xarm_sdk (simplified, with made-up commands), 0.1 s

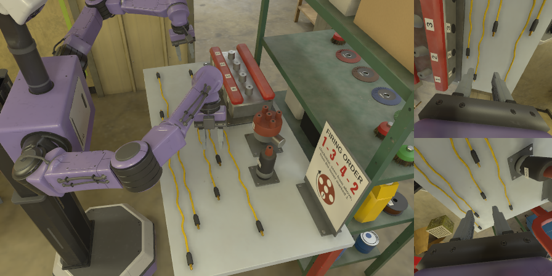R 531 -127 188, 5 -29 -96, 97 -20 11, 42. L 493 371 196, 11 6 -99, -99 -9 -11, 42. Base. Camera 416 -791 935, 10 68 -73, 99 -14 1
right.set_servo_cartesian([531.5, -127.3, 187.7, 173.2, 15.5, 76.3])
right.set_gripper_position(379)
left.set_servo_cartesian([493.0, 370.8, 196.2, -173.4, 3.0, -84.6])
left.set_gripper_position(380)
base.move(0.0, 0.0, 0.0)

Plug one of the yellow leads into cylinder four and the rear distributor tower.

right.set_servo_cartesian([547.6, -63.9, 155.3, 176.2, 20.6, 85.7])
right.set_gripper_position(343)
left.set_servo_cartesian([509.0, 417.1, 153.7, -176.9, 14.6, -84.7])
left.set_gripper_position(344)
base.move(-0.1, 0.0, 0.0)
